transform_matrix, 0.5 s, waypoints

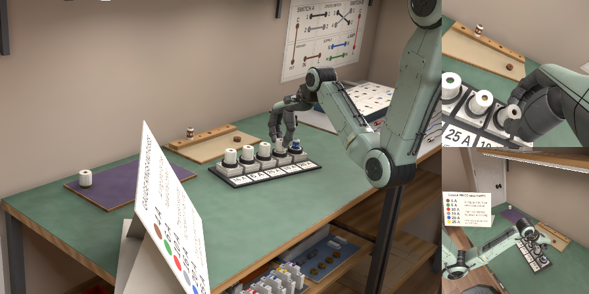R 505 -249 85, 0 0 -100, 85 -53 0, 25, tips 20 34 148, 31 78 150, 8 78 149, -13 50 69. Base. Camera -129 1282 723, 45 -81 -38, -86 -51 8
matrix: 0.533 0.846 0.001 0.505 0.846 -0.533 0.000 -0.249 0.001 0.001 -1.000 0.085; gripper: 0.025; thumb: 0.020 0.034 0.148; index: 0.031 0.078 0.150; middle: 0.008 0.078 0.149; ring: -0.013 0.050 0.069
base: 0.000 0.000 0.000

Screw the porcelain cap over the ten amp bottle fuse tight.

matrix: 0.945 0.326 -0.004 0.506 0.326 -0.945 -0.005 -0.250 -0.005 0.004 -1.000 0.085; gripper: 0.010; thumb: 0.022 0.051 0.143; index: 0.029 0.069 0.147; middle: 0.007 0.071 0.146; ring: -0.013 0.052 0.068
